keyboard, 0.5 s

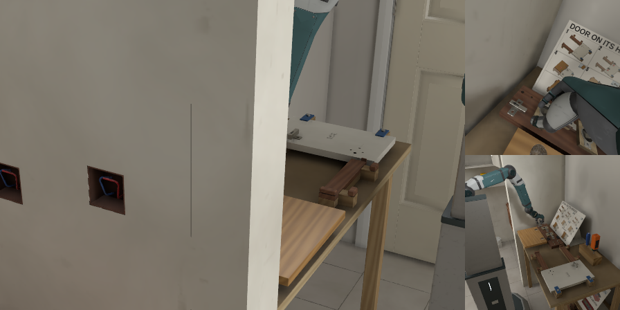R -71 731 1310, -15 95 -26, -88 0 47, 11, tips 15 28 124, 16 66 126, 6 44 74. Base. Camera 825, 1 41 91, 100 -2 0

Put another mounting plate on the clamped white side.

> a26 f39 s20 k2 j1 x1
